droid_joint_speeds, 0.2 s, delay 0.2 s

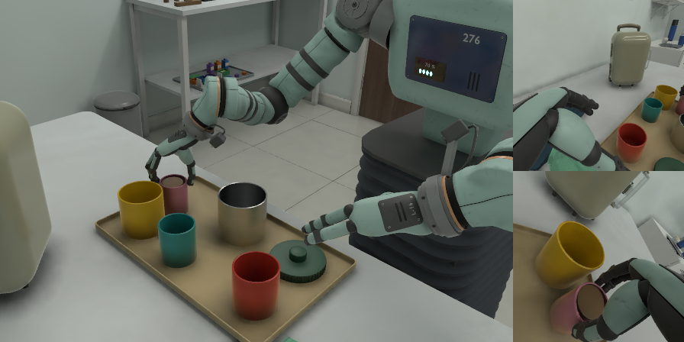R joints 33 31 -12 105 48 -126 102, 541 -311 76, -1 0 -100, 76 -65 -1, 55, tips 13 7 104, 18 75 106, 3 75 106. L joints 47 27 2 93 101 -104 57, 564 135 227, -24 -67 -71, -94 34 0, 81, tips 13 10 103, 18 -89 104, 3 -90 105. Torso joints 210. Base. Camera 974 423 573, -58 -65 -49, -75 66 3

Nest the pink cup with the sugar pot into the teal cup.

[0.00, 0.00, 0.00, 0.00, 0.00, 0.00, 0.00, 0.58, 0.015, 0.101, -0.052, -0.004, -0.075, -0.023, 0.005, -0.042, -0.014, 0.00, 0.00, 0.00, 0.00, 0.00, 0.00, 0.00, 0.00, 0.000, 0.000, 0.000, 0.000, 0.000, 0.000, 0.000, 0.000, 0.000, 0.000, 0.000, 0.000, 0.00]
